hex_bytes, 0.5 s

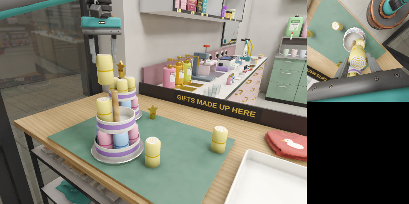R -156 91 607, 0 100 1, -94 0 -34, 50. Camera 446, 0 36 93, 100 -1 0

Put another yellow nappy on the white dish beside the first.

9BA768A3D80080080092D
